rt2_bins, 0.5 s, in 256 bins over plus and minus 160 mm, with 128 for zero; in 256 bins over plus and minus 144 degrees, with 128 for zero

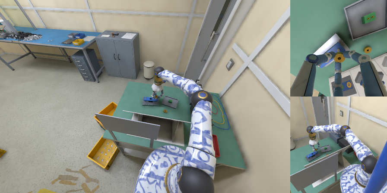R 617 188 98, 0 0 -100, -89 -46 0, 23, tips 0 -18 145, 18 11 146, -18 8 146. Base. Head 11 49. Camera 17 167 766, 65 13 -75, 20 -98 0

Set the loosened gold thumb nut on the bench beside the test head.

0 92 117 132 128 128 87 240 128 128 128 128 128 128 129 128 127 128 128 128 128 128
